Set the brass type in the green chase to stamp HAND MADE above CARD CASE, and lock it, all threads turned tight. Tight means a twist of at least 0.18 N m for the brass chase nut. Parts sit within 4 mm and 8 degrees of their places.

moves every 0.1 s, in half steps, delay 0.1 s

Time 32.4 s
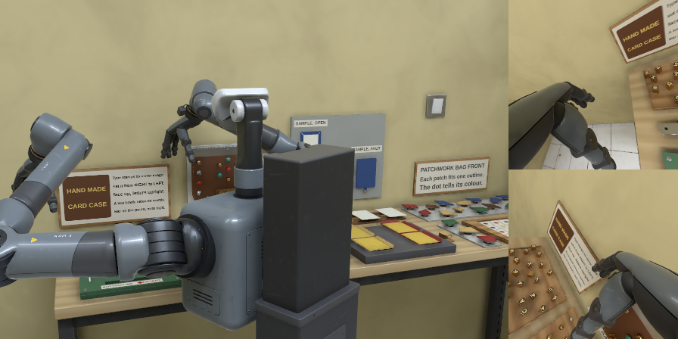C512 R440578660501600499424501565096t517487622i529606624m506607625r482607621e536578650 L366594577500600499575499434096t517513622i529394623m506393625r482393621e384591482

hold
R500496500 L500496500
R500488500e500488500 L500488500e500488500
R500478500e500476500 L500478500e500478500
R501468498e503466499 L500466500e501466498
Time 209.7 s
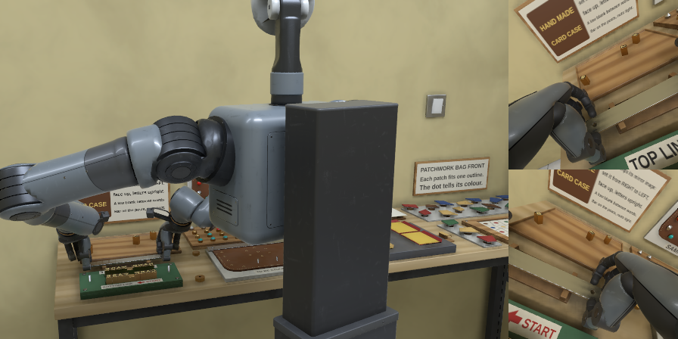C512 R436643613481598494473501596012t517525607i526564609m506544573r487540565e522545618 L387643595517598505539498408016t517480608i525440609m506456575r487460567e396562486

Rt500506499i499493498m500500497r500500497 Lt501493498i500503497m500500497r500500497
Rm500500497r500500497 Li500505497m500500497
R500498500m500500497r500500497 L500498500t500495499i499507498m500500497r500500497
R500494500t501505498m500500497r500500497 L500494500m500500497r500500497
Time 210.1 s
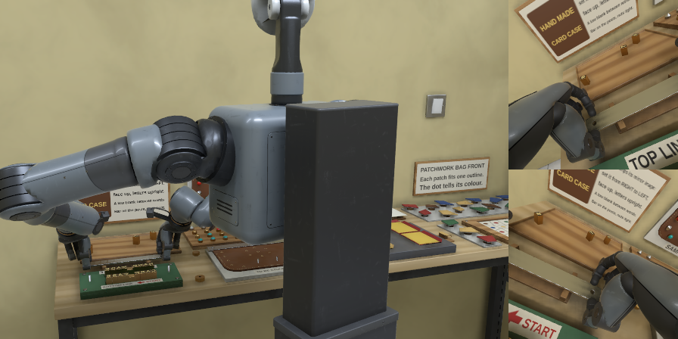C512 R436643613481598494473501596012t517526608i525564609m506544569r487540561e522545618 L387643594517598505539498408013t517476608i525437609m506456572r487460563e396562486

R500486500 L500484500m500500497r500500497
R501476498m500500497r500501497e499480502 L501476498i499508496m500500497r500500497
R504466493 L504466493
R505464484m500500497 L505464484t500497497m500500497r500499497
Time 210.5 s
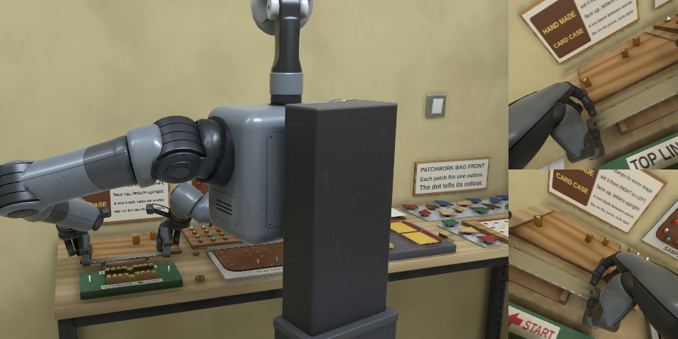C512 R436638612481598494473501596012t517526608i525564610m506544566r487541558e523542618 L387639594517598505540498408012t517475609i525437610m506456568r487460560e396559484

R511474469m500501498r500501499 L511472469
R516484453 L517484452m500500497
R521492442e492494497 L521494442r500499499
R520496439e486498496 L520496439
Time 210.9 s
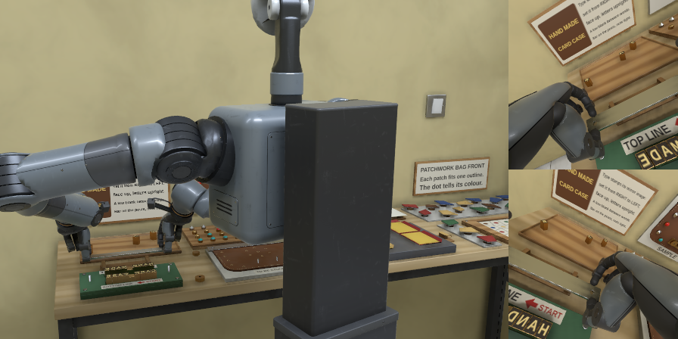C512 R439634603481598494473501596012t517526608i525564610m506545564r487542557e523540618 L390635585517598505540498408012t517475608i525437610m506456565r487459557e396554476

R521498442e486502496 L519500441
R520500444e487506494 L520502444
R518502450500500500500e490506493 L518500450500502500500
R516502458e486508493 L516502458
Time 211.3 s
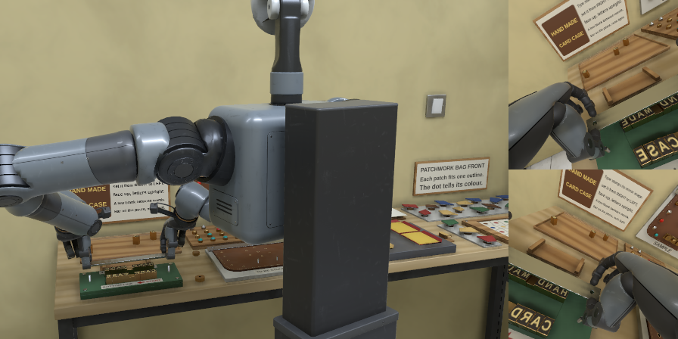C512 R443634591481598494474500596012t517526608i525564610m506545564r487542557e520541617 L394635573516598506539499408012t517475608i525437610m506456564r487458557e398549466

R512504467 L512504467
R509506475 L509506475
R507506486 L505506484
R504506493 L503506492
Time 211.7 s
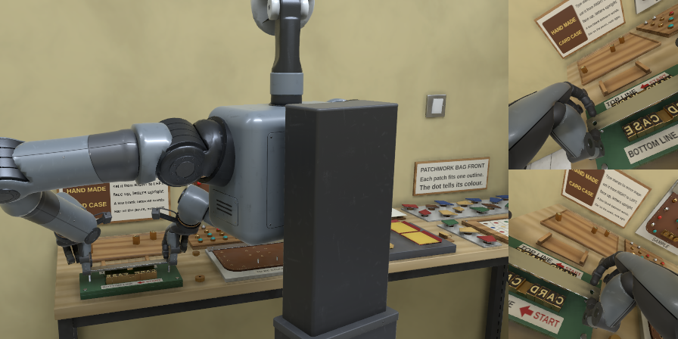C512 R445636586481598494474500596012t517526608i525564610m506545564r487542557e519542616 L396636567517598506539499408012t518475608i525437610m506456564r487458557e399547462

L501504498
hold
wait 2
R500500500 L500498500500502500500
hold
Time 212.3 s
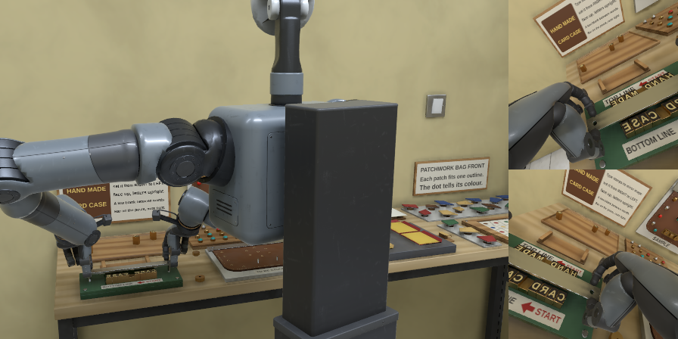C512 R445636585481598494474501596012t517526608i525564610m506545564r487542557e519543616 L396636567517598505539498408012t518475608i525437610m506456564r487458557e399547462

R501502498 L500500500
R501504498 L500502500
R503504499 L500504500
R502504501 L501506498
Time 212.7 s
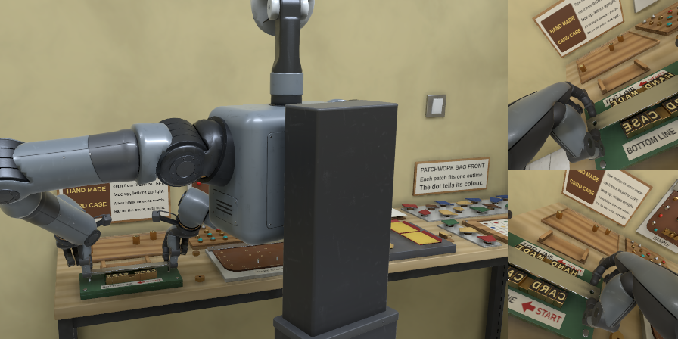C512 R445637585481598494474501596012t518526608i525564610m506545564r487542557e518544616 L396637567517598505539498408012t518475608i525437610m506456564r487458557e399548462

R502506501 L501506498
R500508500 L500506500
R500508500 L500508500
R500508500500500500500 L500510500
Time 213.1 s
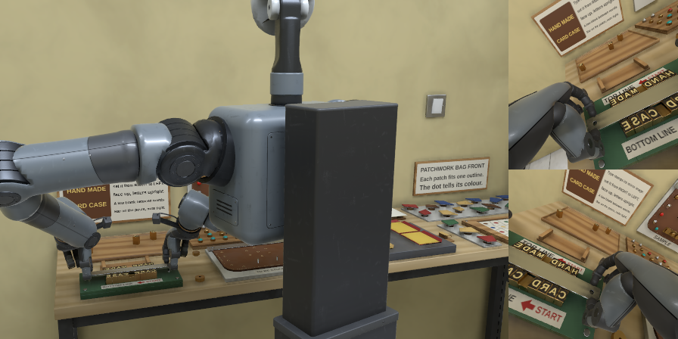C512 R445639585481598494474501596012t518526608i525564610m506545564r487542557e518545615 L396638567517598505539498408012t518475608i525437610m506456564r487458557e399549462

R502510501 L500510500
R503510499 L501510498
R501508498 L501508498
R500506500 L500506500
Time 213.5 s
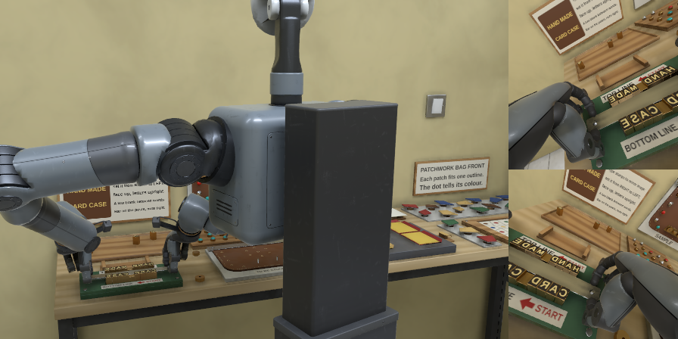C512 R445641585481598494474500597012t518526608i525564610m506545564r487542557e518546615 L396641567517598505539498408012t518475608i525437610m506456564r487458557e399551463

hold
R503502499t500504498i500495497r500501500 Lt500498499i500506497m500499499r500499500
R503500499t500501499i500498499r500501500 Lt500499500i500502499m500500499r500499500
R503498499t500499500i500501500r500499500 Lt500501500i500499500m500501500r500501500
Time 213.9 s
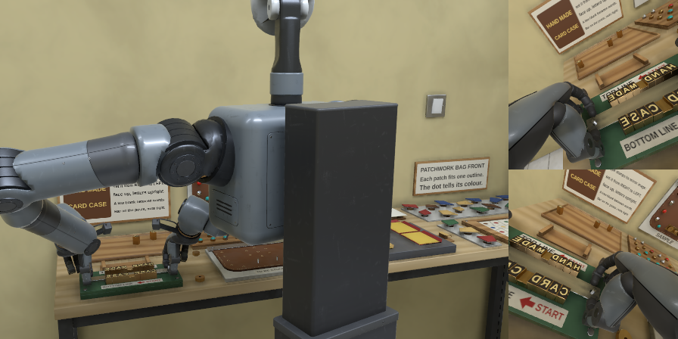C512 R445642585481598494474500597012t518526608i525564610m506545564r486543557e518547615 L396642567517598505539498408013t518475609i525437610m506455564r486457557e399551463

R500494500t500498500r500499500 L500496500t500502500i500498500m500501501r500501500
R500492500t500497500i500502500 L500492500t500503500i500497500
R500482500t500495500i501507500m500499503r500499503e499482502 L503482499t500506499i501492499m500500504r500501504
R500470500t500495500i501507500m500500506r500499505 L503468499i501492499m500500506r500501505e498470499
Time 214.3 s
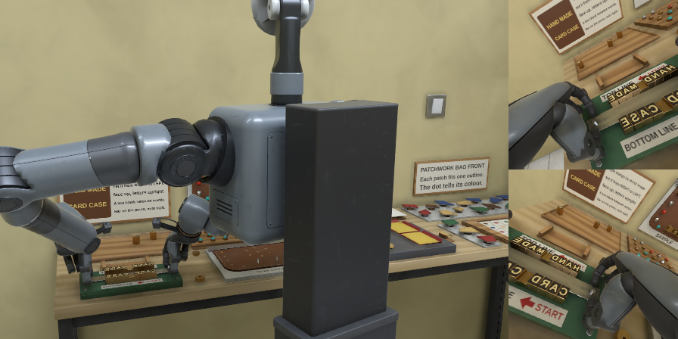C512 R445640585481598494474501596015t518524608i526566610m506545564r487542557e518545615 L396640567517598505539498408016t518478608i526435610m506456565r487458557e399550462

R500452500t500498500m500500506r500498506 L500452500t500501499m500500506r500502506
R500444500i500502499m500500506r500499506 L500444500i500498500m500500506r500501505
R503450499m500499505r500500505 L501450498m500500505r500500504
R500460500 L502460501
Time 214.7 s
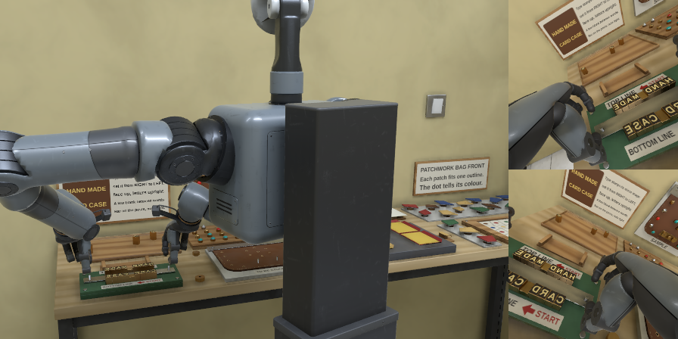C512 R445630585481598494474500596021t517520608i526572609m506544572r487540564e520538617 L396630567517598505539499408022t518480607i526428609m506457572r487460564e399541461

R500480500m500500502 L502480501r500500502
L500494500r500500501
R500500500m500500501
hold
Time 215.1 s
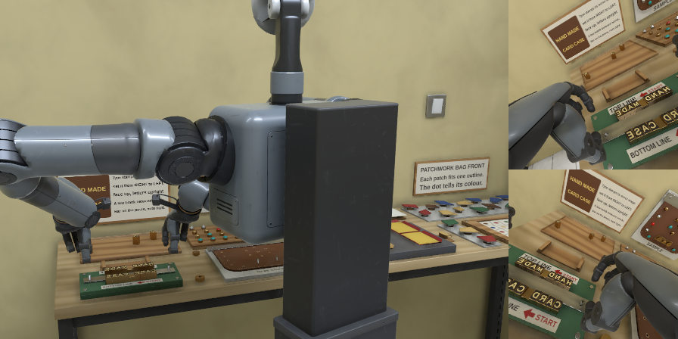C512 R445627585481598494474501596021t518521608i526572609m506544574r487540566e521537617 L396626567517598505538498408021t518480607i526428609m506456575r487460567e400539461

hold
Lt500502504i500497505m500500504
Lt499510512i501486513m500497521
Lt499523515i502474514m500477541
Lt500527510i502473507m500445542
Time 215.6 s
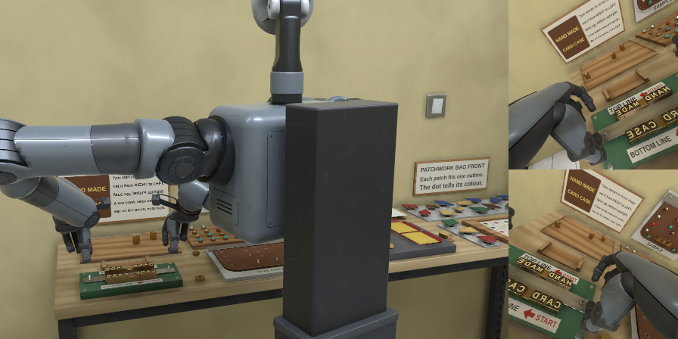C512 R445626585481598494474501596021t518521608i526572609m506544575r487540566e521537617 L396627567517598505538498408033t517486616i527417620m506456590r487460567e400539461

Lt500522503m500447526
Lm500464507
Li500498500m500483500
hold
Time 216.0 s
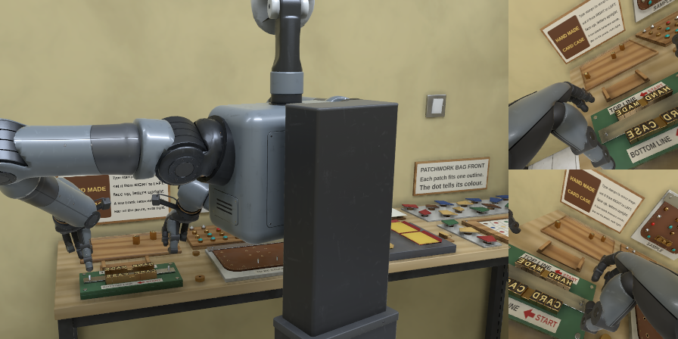C512 R445627585481598494474501596021t518521608i526572609m506544575r487540566e521537617 L396627567517598505538498408096t516512622i529395624m506399625r487460567e400539461

hold
hold
Rt500498503i500504505m500500504
Rt499490512i501514514m500505522
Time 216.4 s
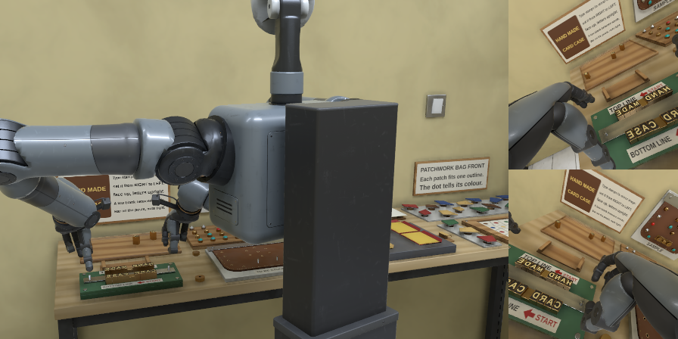C512 R445627585481598494474501596022t517520609i526573610m506544576r487540566e521537617 L396627567517598505538498408096t517512621i529396624m506393625r487460567e400539461

Rt499477515i502526515m500527542
Rt500473509i502527507m500552542
Rt501478502m500552524
Rm500536507
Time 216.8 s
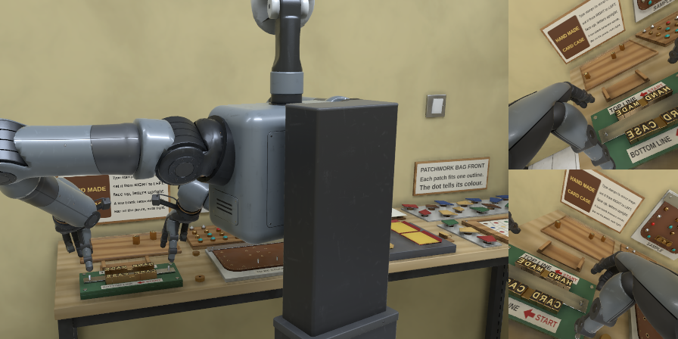C512 R445627585481598494474501596088t517492623i529604624m506590625r487540566e521537617 L396627567517598505538498408096t517512621i529396624m506393625r487460567e400539461

Rt500495499m500517500
Ri500501500
hold
R500498500t500502501i499493502m500498500 L500498500t500494502i500502501m500502500
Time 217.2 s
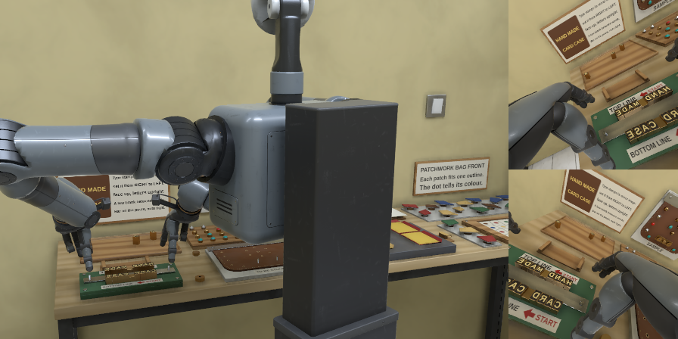C512 R445627585481598494474501596096t517487622i529606623m506606625r487540566e521537617 L396627567517598505538498408096t517512621i529396624m506393625r487460567e400539461

R500490500t500508502i499489502m500492500 L500492500t500489502i499508501m500508500
R503478502t500512502i499489501m500489500 L502484501t500486502i499511501m500511500
R515464510500498500500t500513501i499490500m500489500e522470510 L507472500i499511500m500511500
R534458522501496498500i499491499m500489500e541458517 L518462502500502500500i499509499m500511500
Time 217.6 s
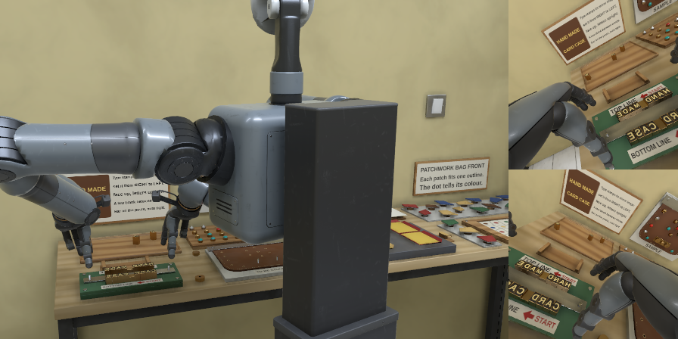C512 R446622586481598494473501596080t517498624i528592625m506595625r487540566e523534618 L397623567517598505538498408076t517499625i528408625m506404625r487460567e400537460

R561466542501492498500i499491500m500488500e574458526 L541464507499504502500i499509499m500512499
R585480560502486497500i499490500m500488500e605460533 L567474515498506503500t500498498i499510500m500512500
R601492573501482496500t499502498i499489500m500488500e630466527 L588484519499510504500t500493499i499512500m500512500
R606498576501478496500t499508499i499490499m500489499e648472515 L600492522498514506500t500491499i499510500m500511500
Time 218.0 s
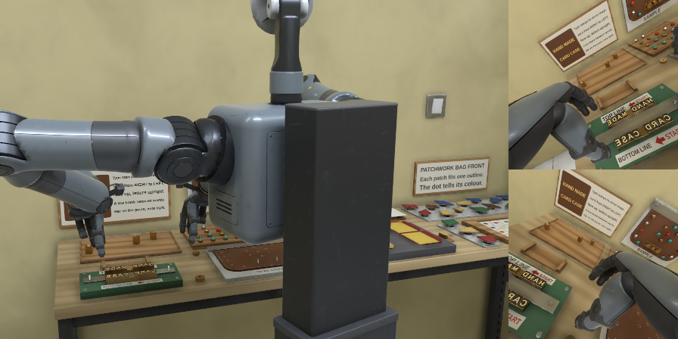C512 R463617598484598494464500593059t517504624i526579625m506580625r487540566e544525624 L409617570515599504534499406057t517494624i527421625m506419625r487460567e400536461

R607502574503476495500t500510500i500495500m500494500e653476499 L606500521497516508500t500489500i500505500m500505500
R602500571503476495500t500512500i500497500m500496500e650478483 L604500520498516506500t500494500i500501500m500501500
R583498559503480495500t500501500i500499500m500499500e626488475 L586500515499512504500i500503500m500503500
R565500547502484497500t500504499i500496499m500496499r500500499e602504471 L566500512499510504500i500501500m500502500
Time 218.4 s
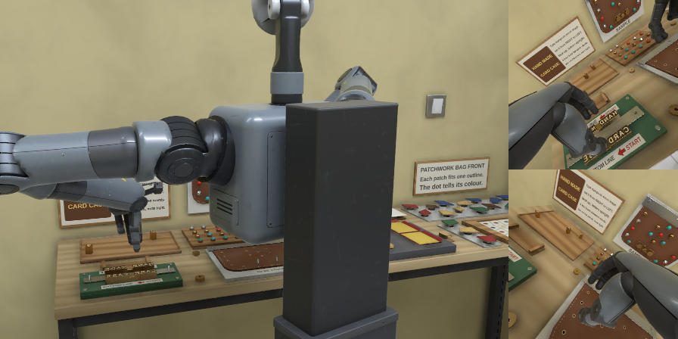C512 R484617612488599493449500586042t517515624i526573625m506573625r487540566e575521621 L430617574510599502524499403042t517484624i526426625m506425625r487460567e397547468

R555500540502486497500t500501500i500499500m500499500r500500501e589508470 L559502512499512504500t500496500i500501500e503578521
R555500540502486497500t500505500r500500501e583508464 L561502513499512504500t500498500i500501500m500501500e532648509
R565500547502484497500t500503500i500500501e588506452 L564504511499510504500t500492499i500504499m500504499r500500498e563686510
R575500554503480495500t500509499i500497499m500497499r500500498e590506442 L569502511498510506500t500498500i500499500m500500501r500499500e565652525
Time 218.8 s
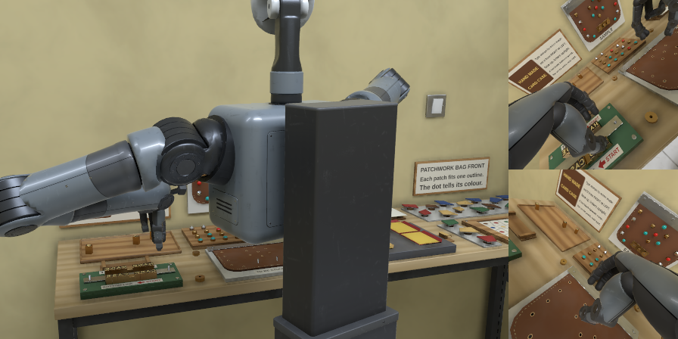C512 R497617622491599493439500579038t517518623i526572625m506572625r487540567e594523613 L443617577507600501516499401036t517481623i526429624m506428624r487460566e404574471

R585500560503478495500t500502500i500501500m500501500r500500499 L578508515500512507500t500499500i500498500m500499500r500500501e546594547
R596500569505474496500 L588526519500514507500r500500501e532562554
R601500573505472496500r500500501 L580546516500514507500
R600500570505474496500 L556558510501512506500
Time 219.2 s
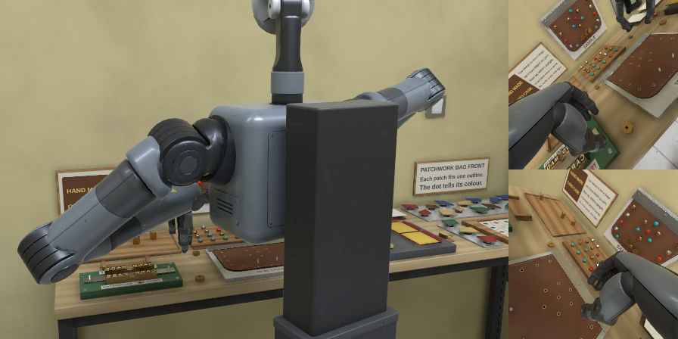C512 R517617636496600495426500567036t517521623i526573625m506573624r487540566e611522598 L460622580502600500507500400036t517480623i526427624m506427624r487460567e412591481

R593500566505476496500 L531560504501508503500
R587502561505478496500 L513550502499506502500
R580506557505482496500 L504540501
R573520552503484495500 L502532501500502500500
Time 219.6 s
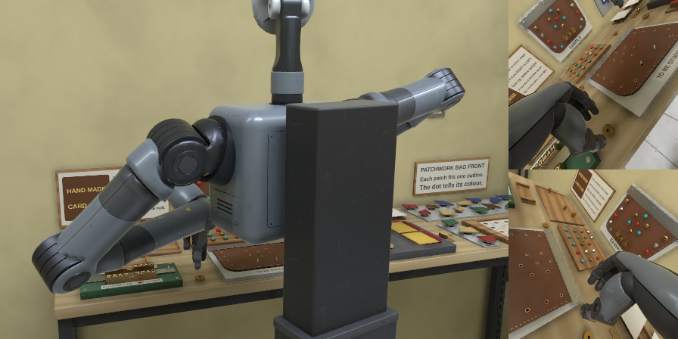C512 R536618649498600498416499555036t517520623i526573625m506573624r487540567e616522590 L465633581500600499502499400036t517480623i526427624m506427624r487460567e415594482

R568546546503484495500 L500524500
R556564539504484498500 L500516500
R535572523504488498500
R515564510501492498500
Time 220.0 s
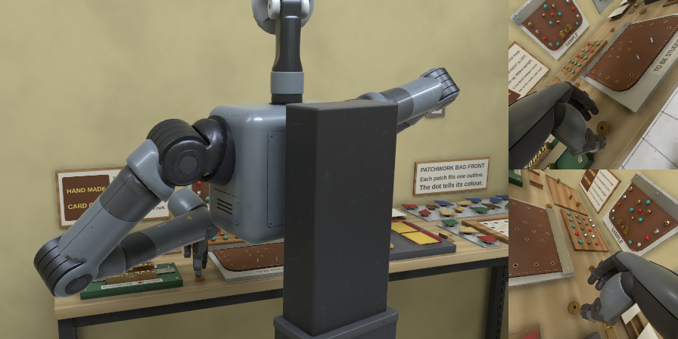C512 R548630657499600500411499545036t517520623i526573625m506573624r487540567e612522597 L465637581500600500501500400036t517480623i526427624m506427624r487460567e416595481

R505548503e481514528
R502526501501498498500 L498500499
R502512497
hold
